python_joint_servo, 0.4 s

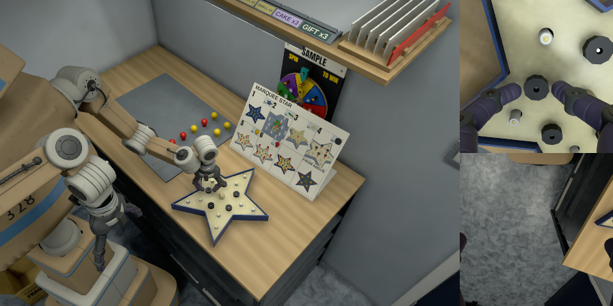R joints 128 -8 -99 79 -84 40 86, 347 -20 403, 0 0 -100, 0 100 0, 126, tips 0 -74 146, 0 74 147. L joints 13 16 -8 91 56 -110 151, 355 391 52, 0 0 -100, 93 36 0, 28, tips 0 22 146, 0 -22 146. Torso joints 666. Base. Camera 718 -253 1158, -25 58 -77, 91 41 1
right.servo_j([2.239, -0.138, -1.728, 1.371, -1.465, 0.694, 1.493])
right.gripper.move(0.126)
right.move_thumb(0.000, -0.074, 0.146)
right.move_index(0.000, 0.074, 0.147)
left.servo_j([0.228, 0.278, -0.140, 1.580, 0.984, -1.927, 2.630])
left.gripper.move(0.028)
left.move_thumb(0.000, 0.022, 0.146)
left.move_index(0.000, -0.022, 0.146)
torso.move(0.666)
base.move(0.000, 0.000, 0.000)

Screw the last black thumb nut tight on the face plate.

left.servo_j([0.223, 0.261, -0.123, 1.567, 0.980, -1.903, 2.600])
left.gripper.move(0.019)
left.move_thumb(0.000, 0.019, 0.146)
left.move_index(0.000, -0.017, 0.146)
